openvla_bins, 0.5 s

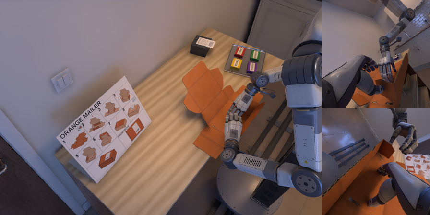R 413 34 1360, -21 52 83, -53 65 -54, 91, tips 10 -7 123, 17 100 124, 4 98 125, -12 99 122, -27 98 106. L 361 84 1221, 18 -19 97, -15 96 22, 56, tips 13 -10 125, 21 -81 125, 4 -81 125, -12 -82 122, -28 -85 109. Base. Camera 1103, 0 -62 -78

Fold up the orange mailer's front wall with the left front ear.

126 112 110 128 135 132 255 128 121 127 127 133 127 128 136 128 128 134 128 127 132 126 88 152 104 122 131 135 218 129 132 128 128 124 128 128 124 128 128 124 128 128 125 127 128 128 128
